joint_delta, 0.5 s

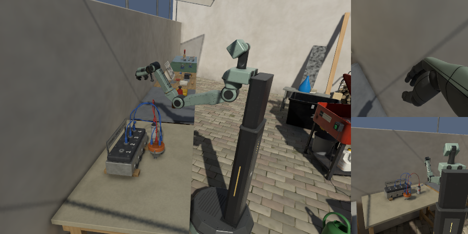R joints -11 65 79 -21 -81 -48, 894 42 420, 47 -65 -59, 84 53 9, 27, tips 20 33 149, 31 79 150, 8 78 150, -14 49 80. Torso joints 593. Base. Camera -402 1397 870, 51 -76 -40, -82 -58 4

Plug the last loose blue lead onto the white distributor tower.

R499498510500493498501t500500500i500500500m500500500r500499499 B559500502
